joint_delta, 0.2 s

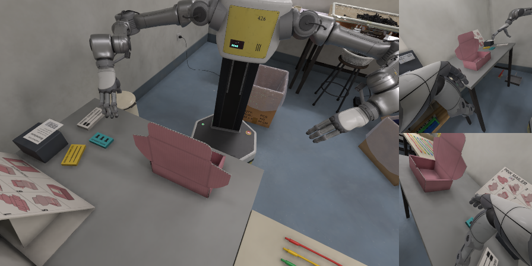R joints 4 77 -1 116 78 -58 12, 556 -479 920, 1 13 -99, 96 29 5, 104, tips 6 -33 119, 25 135 119, 7 136 119, -11 136 115. L joints 31 82 -28 116 118 -48 -13, 549 302 962, -13 -40 -91, -69 69 -21, 54, tips 13 -16 134, 25 -86 136, 6 -86 135, -11 -86 131. Torso joints 673. Base. Camera 1141 -51 1484, -67 -9 -74, -20 98 6

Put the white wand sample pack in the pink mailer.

R478506494485409506558500t500500500i500500500m500500500r500500500 L500500500500500500500501t500500500i500500500r500499500 B500500500
